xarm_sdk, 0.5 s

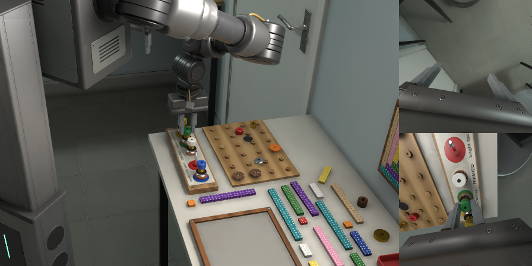R 405 -174 76, 0 0 -100, -71 71 0, 25. L 633 173 170, 0 0 -100, 0 100 0, 110. Camera -801 -832 1010, 73 37 -57, 48 -88 3
right.set_servo_cartesian([405.2, -174.3, 76.1, 179.8, 0.0, -134.9])
right.set_gripper_position(190)
left.set_servo_cartesian([632.6, 172.6, 170.3, 180.0, 0.0, -180.0])
left.set_gripper_position(850)

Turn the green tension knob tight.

right.set_servo_cartesian([405.9, -175.3, 75.9, 179.8, -0.2, -161.9])
right.set_gripper_position(0)
left.set_servo_cartesian([632.8, 172.3, 170.4, 180.0, 0.0, -180.0])
